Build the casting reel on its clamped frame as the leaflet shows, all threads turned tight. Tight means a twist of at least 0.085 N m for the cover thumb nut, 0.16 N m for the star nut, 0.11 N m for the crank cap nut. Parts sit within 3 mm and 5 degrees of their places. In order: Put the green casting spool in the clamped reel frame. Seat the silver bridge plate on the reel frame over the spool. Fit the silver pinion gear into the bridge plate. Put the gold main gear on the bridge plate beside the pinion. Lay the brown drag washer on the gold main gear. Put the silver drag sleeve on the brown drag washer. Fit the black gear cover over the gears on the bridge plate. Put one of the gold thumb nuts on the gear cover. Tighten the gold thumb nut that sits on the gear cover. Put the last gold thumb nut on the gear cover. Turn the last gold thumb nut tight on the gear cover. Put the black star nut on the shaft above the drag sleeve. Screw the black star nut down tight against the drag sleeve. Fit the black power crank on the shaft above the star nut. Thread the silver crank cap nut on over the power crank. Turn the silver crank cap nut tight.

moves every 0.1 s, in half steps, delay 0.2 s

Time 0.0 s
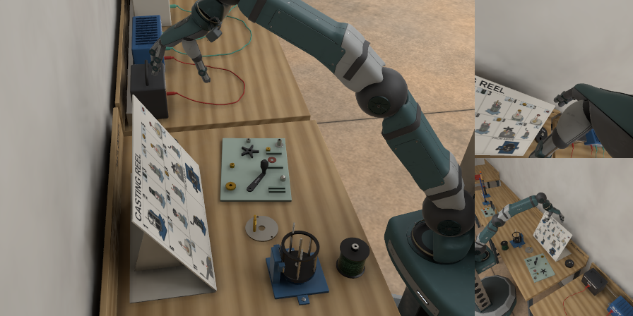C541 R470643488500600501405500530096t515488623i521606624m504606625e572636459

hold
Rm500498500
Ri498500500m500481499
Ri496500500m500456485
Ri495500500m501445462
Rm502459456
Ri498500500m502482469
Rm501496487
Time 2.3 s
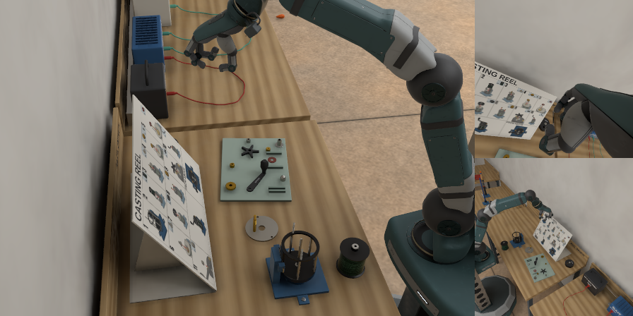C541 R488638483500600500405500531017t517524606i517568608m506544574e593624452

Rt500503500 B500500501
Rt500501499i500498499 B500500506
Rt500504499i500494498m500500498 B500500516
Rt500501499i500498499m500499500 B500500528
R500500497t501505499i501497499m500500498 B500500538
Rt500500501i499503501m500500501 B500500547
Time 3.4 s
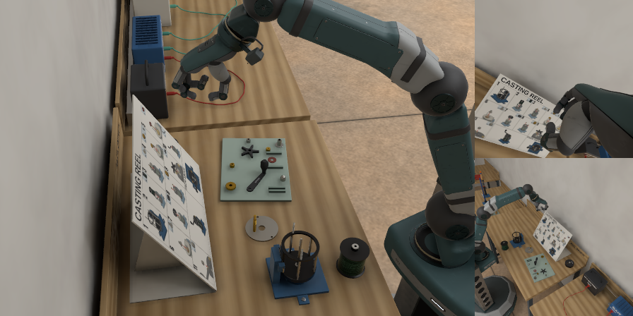C541 R484638455500600500401500513011t517528606i517566607m506543574e593624443

B500500580
B500500579
B500500578
B500500576
B500500571
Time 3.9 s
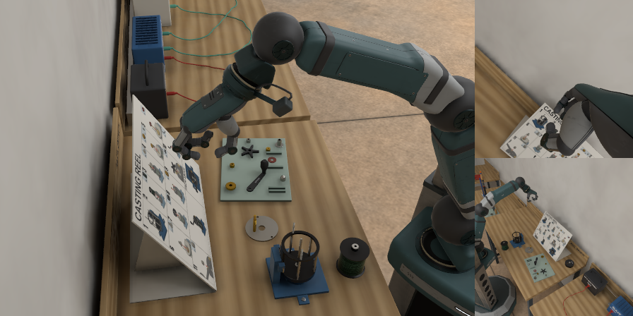C541 R488638412500600500401500484012t517528606i517566608m506543574e596624432

B500500565
B500500559
B500500551
B500500542
R500500500 B500500532
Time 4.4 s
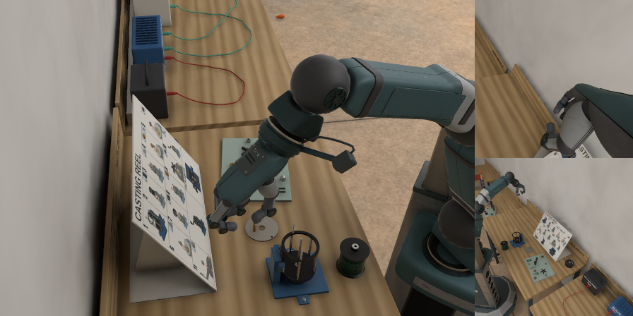C541 R505638372500600500410500456012t517528606i517566608m506543574e601624422

B500500522
R498500501 B500500511
B498500503
B491500500
R501500502 B482500500
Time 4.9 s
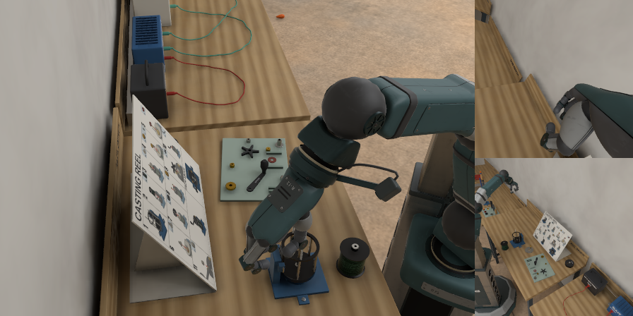C541 R514638358500600500415500447012t517528606i517566608m506543574e604624419

B473500500
B465500500
B457500500
B450500500
B444500500
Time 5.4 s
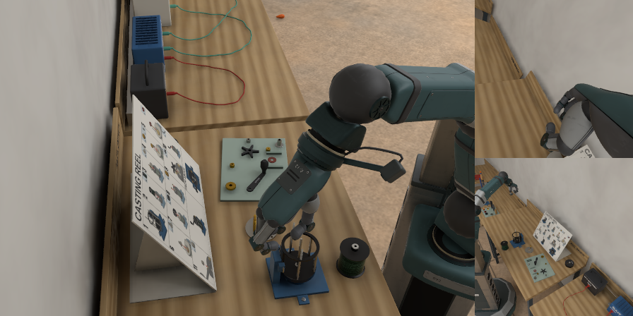C541 R518638368500600501415500447012t517528606i517566608m506543574e608624429

B440500500
B436500500
B432500500
B430500501
B430500501
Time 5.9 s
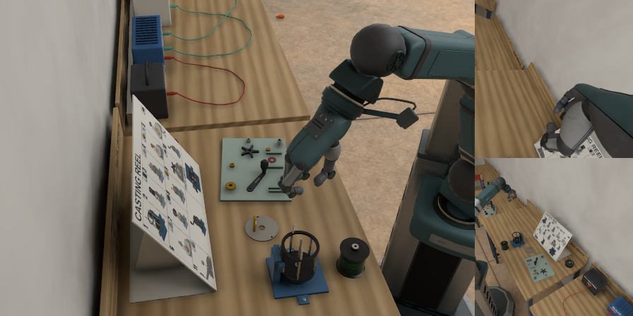C541 R530638397500600501415500447012t517528606i517566608m506543574e620624457

B431500501
B432500500
B435500500
B439500500
B445500501
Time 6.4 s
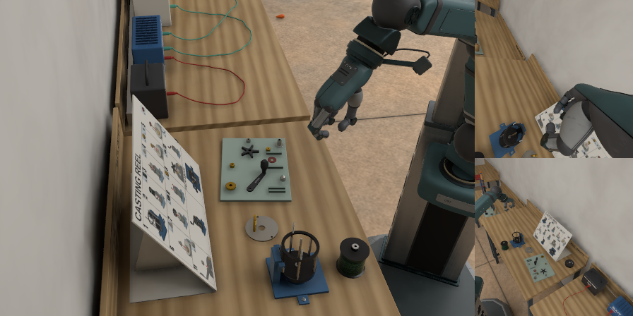C541 R545638432500600500415500447012t517528606i517566608m506543574e635624492

B451500501
B458500500
B465500500
B473500500
B482500500
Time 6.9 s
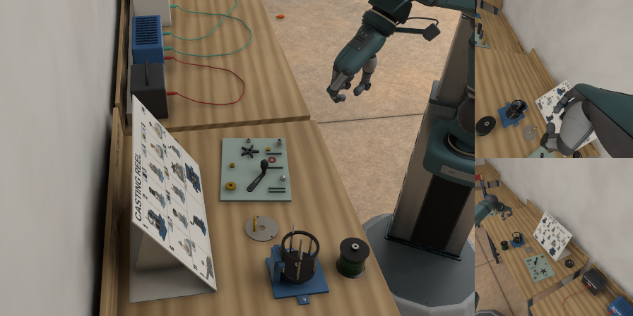C541 R556638458500600500415500447012t517528606i517566608m506543574e646624519

B491500500
hold
hold
hold
hold
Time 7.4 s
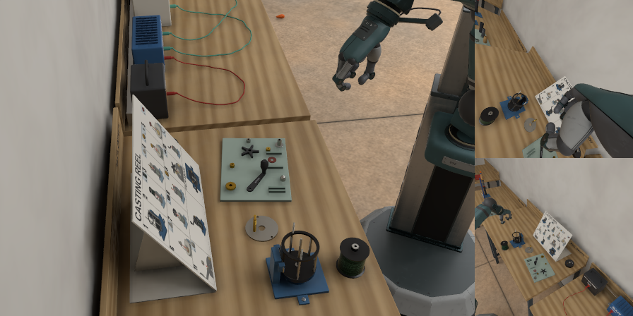C541 R559638466500600500415500447012t517528606i517566608m506543574e650624527

R500476500
R502456493498498501500
R511468467494494509500
R519496439489488516500
R525532427491486514500
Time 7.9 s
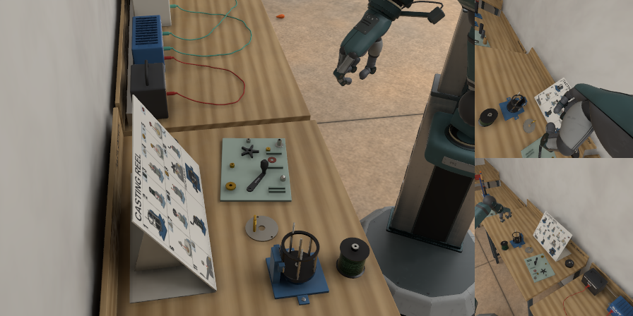C541 R559633465500600500416500446012t517528606i517566608m506543574e647625525

R521562427493486508500
R517580435497488502500
R517588442502490499500
R515592449502492496500
R511594457504494495500
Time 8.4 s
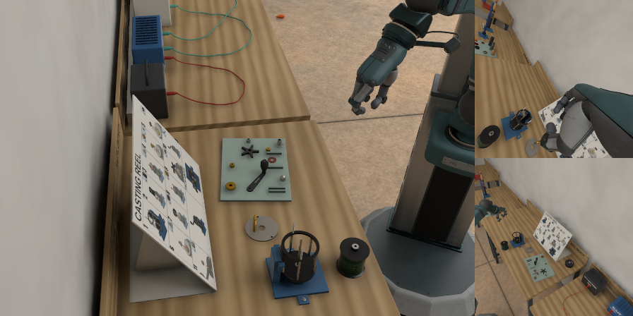C541 R564643448491599493423489437012t517528606i517566608m506543574e654623526

R508596464505494494500
R509598468505494494500
R508602474505496494500
R505602479504496495500
R505602484503498498500
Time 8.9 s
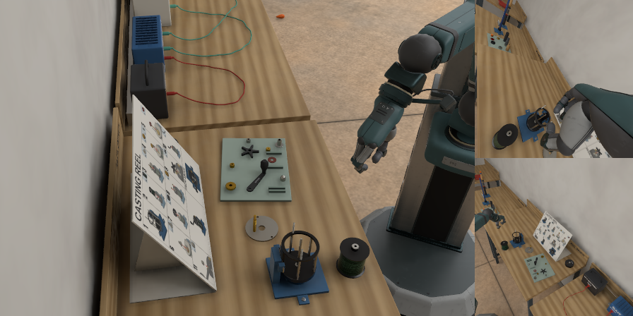C541 R567669437496600497427495432012t517528606i517566608m506543574e652625522

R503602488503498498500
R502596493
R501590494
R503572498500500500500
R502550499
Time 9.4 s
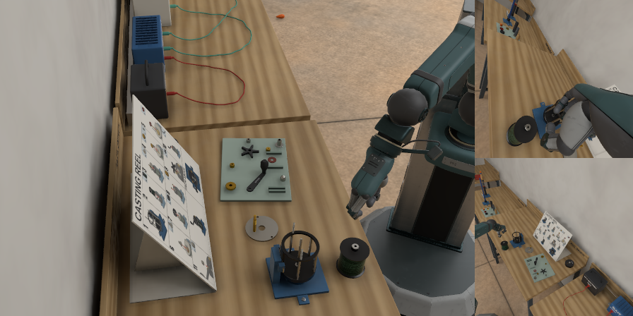C541 R568697433500600500428500430012t517528606i517566608m506543574e648627517

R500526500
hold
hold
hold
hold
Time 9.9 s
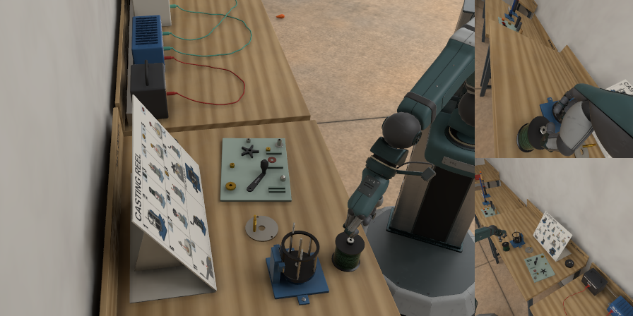C541 R568709433500600500429500430012t517528606i517566608m506543574e646629515

R493516500
R486532498500502500500
R488538497
R496534498
R500520500
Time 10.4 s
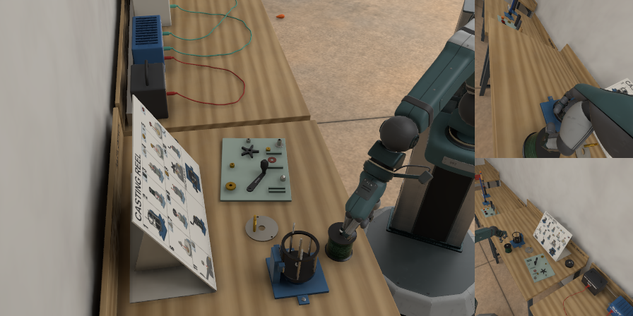C541 R567712433500600500428500430012t517528606i517566608m506543574e645630514

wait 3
R500500500
hold
hold
R496490511500502500500
R491480524500504500500
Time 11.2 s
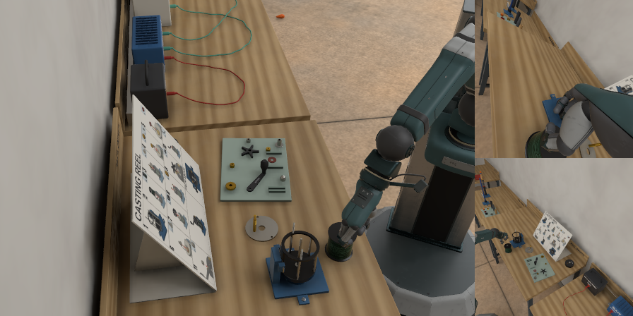C541 R566717433500600500428500431012t517528606i517566608m506543574e643631512

R485486536500508500500
R481500544502508499500
R483512538502506499500
R488514524500504500500
R494510512
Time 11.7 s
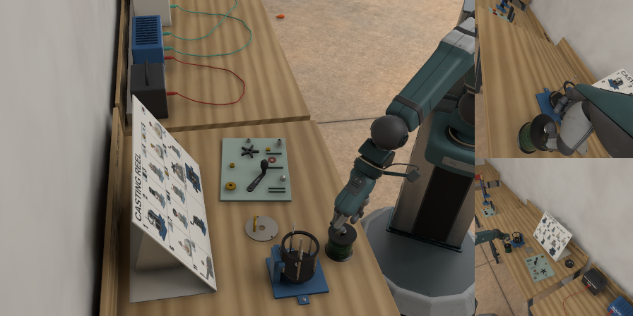C541 R563715441500600500424500434012t517528606i517566608m506543574e644629516

hold
R498500501500500500500
hold
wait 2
R500518500
R500536500
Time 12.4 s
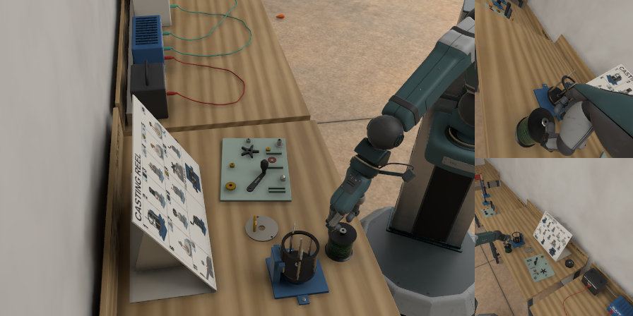C541 R561717443500600500423500436012t517528606i517566608m506543574e643629516

R500538500
R500528500
R500514500
hold
hold
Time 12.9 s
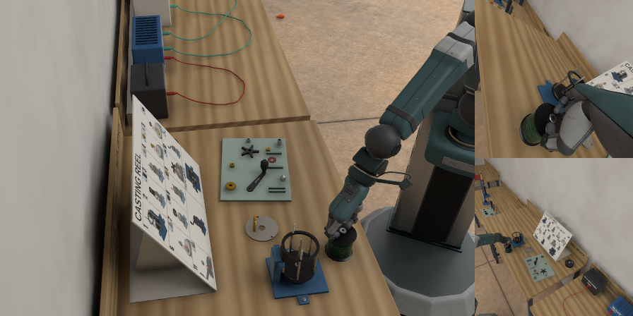C541 R561723443500600500423500436012t517528606i517566608m506543574e641631515

Rt501505500i501496501
hold
Ri500496501
Rt500498500i500496500
Ri500495500
hold
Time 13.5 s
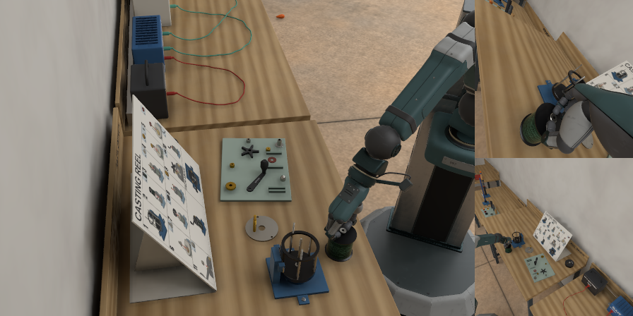C541 R561724443500600500423500436007t518531607i518562608m506543574e641631515

Ri501496501
Ri501496501
Ri500496501
Rt500503499i500499499
R501506502t500506498i500498498m500500497
Rt501508497i501496497
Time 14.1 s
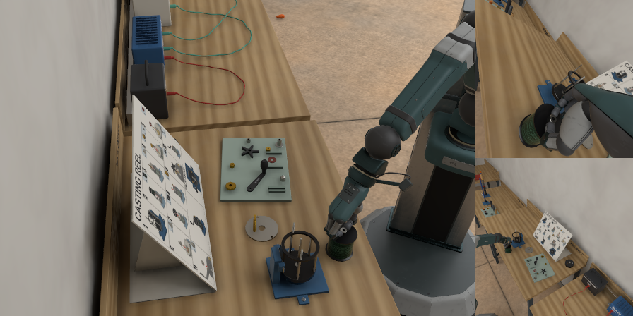C541 R561724443500600500423500436006t518528607i519556608m506543574e641631515

R500494500t501505498m500500497
R500476500t500504498m500500497
R497446500m500500497
R493418498
R487402492i501493496m500500497
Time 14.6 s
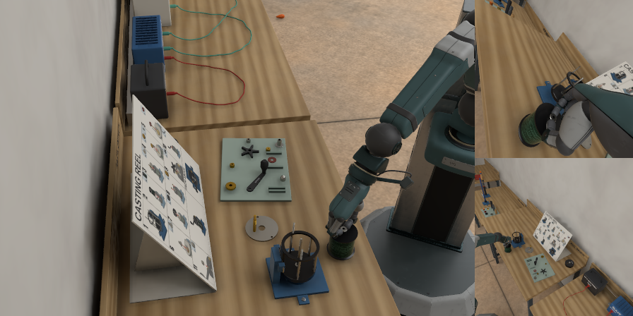C541 R561720443500600500423500436003t518532606i519558608m506544570e642630515

R479396485
R469398478500502500500m500500497
R457402472
R444412464500502500500m500500497
R432424456
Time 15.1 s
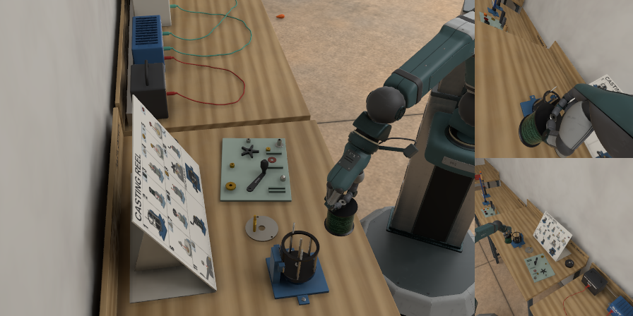C541 R557697440500600500423500436003t518533607i518558608m506544566e644629517

R426448450500502500500
R426478450m500501499
R437504459
R463526477
R486530491
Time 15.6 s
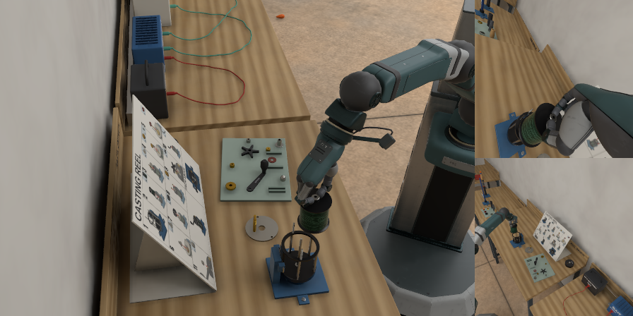C541 R537681427501600501422502437004t518533607i518558608m506544563e626645504

R498514497
R499504498
hold
hold
hold
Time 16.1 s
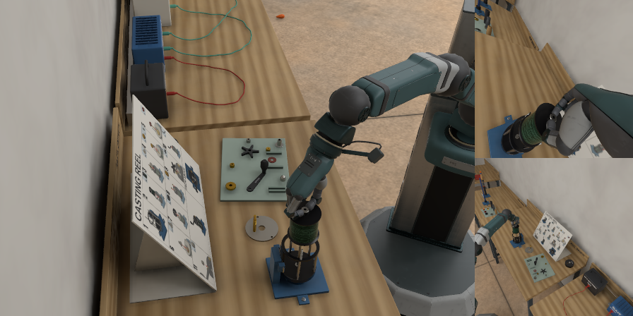C541 R534686425500600501422501437004t518533607i518558608m506545562e622651500

hold
R501498502498500501500
R501500502497500502500
R501502502496500505500
R501508502
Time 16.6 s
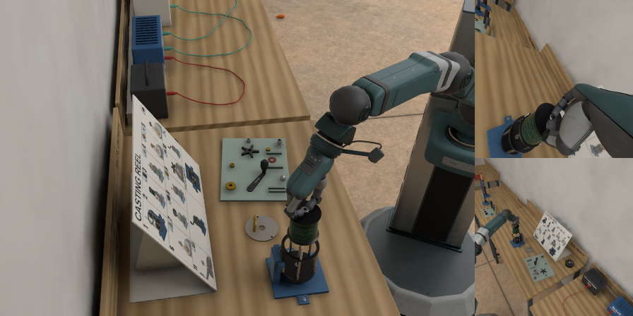C541 R534686425499600500422499437004t518533607i518558608m506545562e622651501

R501508502
R500510500498500501500
R500510500
R501510502
R500510500
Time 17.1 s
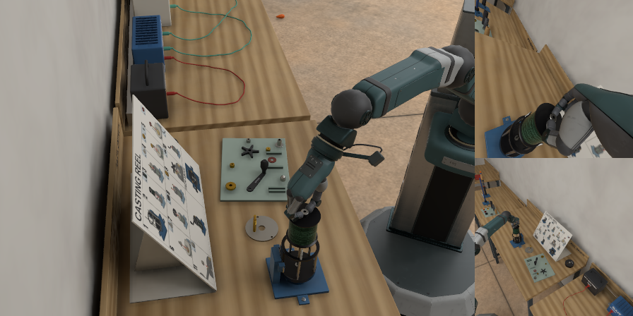C541 R534688425497600498422496437004t518533607i518558608m506545562e624648502

R500510500
R500510500
R500510500
R500510500t498502498
R500510500
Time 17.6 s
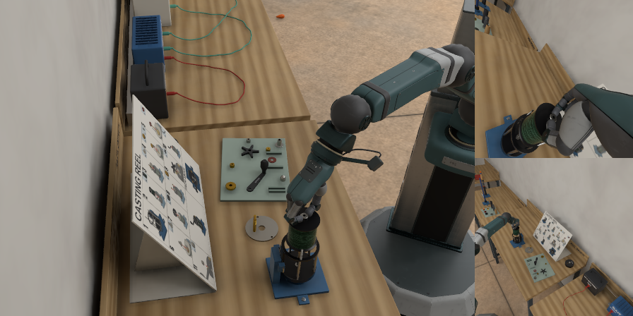C541 R534691425497600498422496437004t518533607i518558608m506545562e625647503

R501510502
R501510502
R500510500
R500510500
R500510500
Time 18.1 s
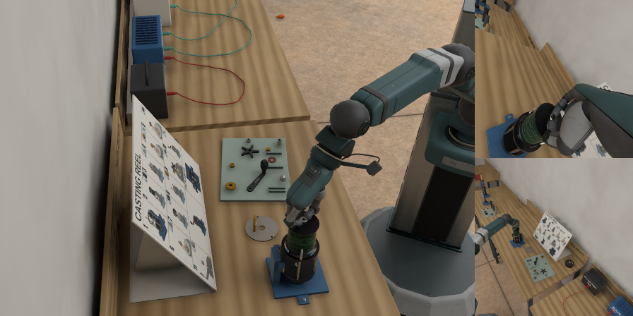C541 R534694425497600498422496437004t517532607i518558608m506545562e625647503

R500510500
R500510500
hold
hold
hold
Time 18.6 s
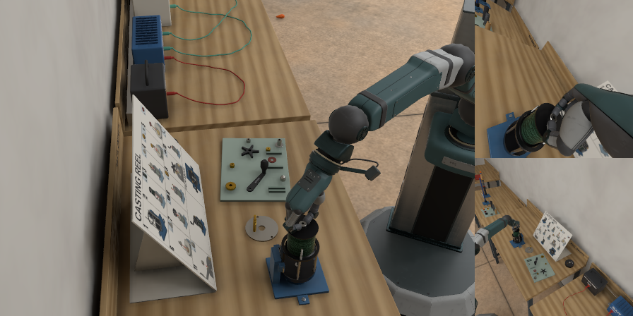C541 R534697425497600498422496437004t517532607i518558608m506545562e625647503

R501510502
R501524502
R500536500
R500544500
R500546500
R501544502
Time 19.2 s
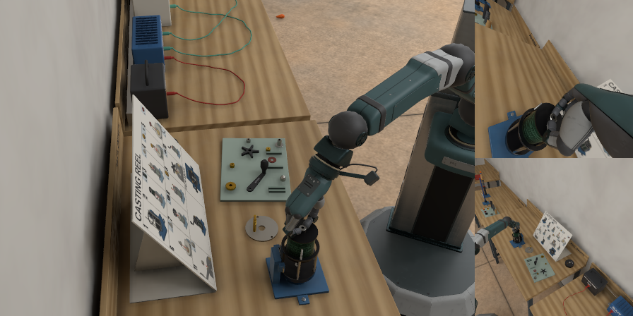C541 R534702425497600498422496437004t517532606i518558608m506545562e625647503

R501536502
R501524502
R501512502
hold
hold
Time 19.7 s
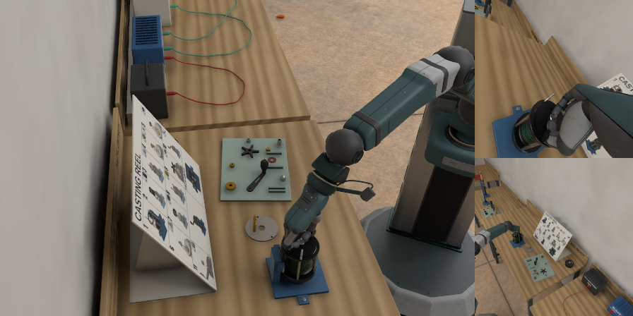C541 R534712425497600498422496437004t517532606i518558608m506545562e624648502

hold
Rt500501499i501496498
Rt500500501i500499500
Rt500498501i500502500
Rt499495500i499504500
R500500500t499494499i499508499m500499503
